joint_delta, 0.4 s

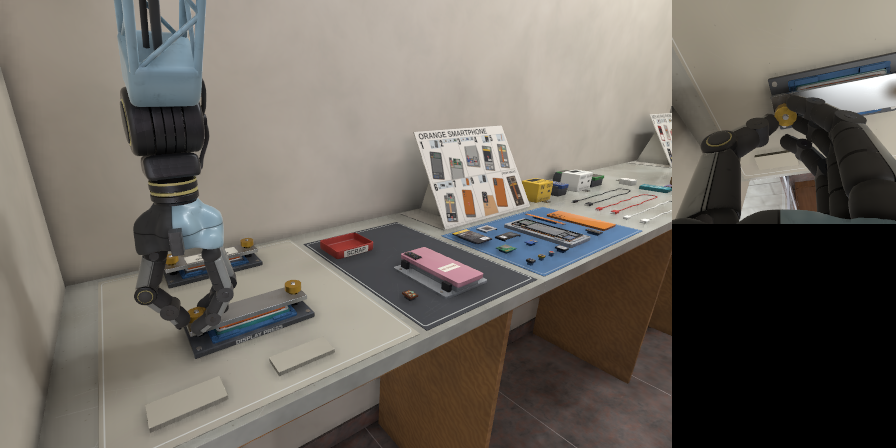R joints -28 55 -23 93 31 38 105, 761 152 56, 0 0 -100, -45 -89 0, 16, tips 0 -19 174, 30 12 176, 0 20 178, -30 6 174. Torso joints 645. Base. Camera 278 323 358, 68 -66 -33, -70 -71 -1

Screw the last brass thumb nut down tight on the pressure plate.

R444528413490606542831487t500520492i500495499m500482494r500500499 B500500500
